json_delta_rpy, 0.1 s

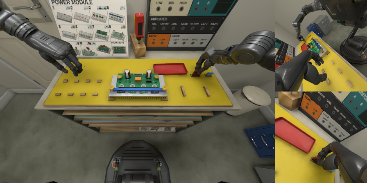R 540 -331 53, 0 0 -100, 100 -2 0, 0, tips 15 42 124, 24 53 126, 6 54 125, -10 40 64, -21 39 58. L 444 267 146, 0 0 -100, 17 98 0, 34, tips 15 -22 124, 24 -71 125, 7 -71 125, -10 -40 66, -21 -39 60. Base. Head 0 45. Camera 179 0 411, 54 0 -84, 0 -100 0

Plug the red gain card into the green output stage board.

{"right": {"position": {"x": -0.1, "y": 0.0, "z": 5.7}, "little": {"little_x": 0.0, "little_y": 1.0, "little_z": -1.8}}}
